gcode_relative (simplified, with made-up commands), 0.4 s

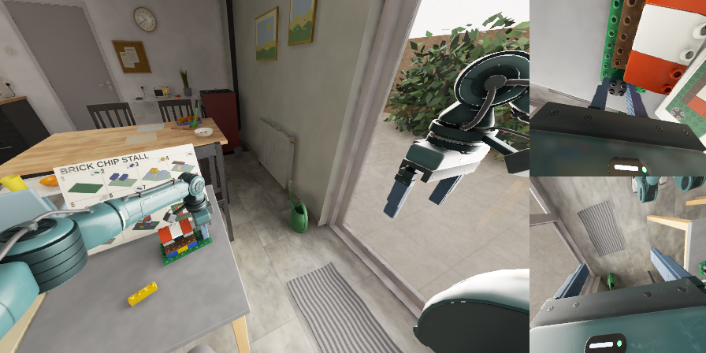R 274 -382 315, 0 0 -100, 0 100 0, 110. L 587 54 35, 0 1 -100, 96 29 0, 29. Base. Camera 114 -27 542, 80 -25 -54, -30 -95 0

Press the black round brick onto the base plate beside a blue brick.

T2 G91 G1 X-1.0 Y-0.5 Z-2.0 A-0.3 B0.6 C-0.5 S19.6
